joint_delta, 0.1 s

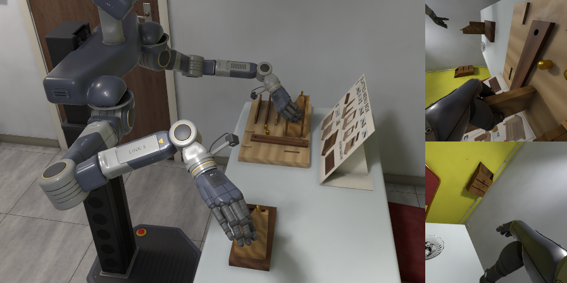R joints 89 91 -73 105 40 -79 65, 473 -539 377, 27 -32 -91, 58 -69 42, 96, tips 15 -12 123, 21 106 124, 4 106 125, -13 107 122, -28 104 102. L joints 65 59 -79 62 113 -55 -136, 616 336 119, 76 -4 -64, 5 100 0, 13, tips 15 -29 125, 20 -57 125, 4 -56 125, -13 -56 122, -28 -55 109. Torso joints 556. Base. Camera 547 -1199 1084, -15 80 -58, 99 16 -3

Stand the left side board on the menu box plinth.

Rt500500500r500500500l500500500 L500502501501501499505487t502479493i500507498m500505498r500503499l500501500 B500500500
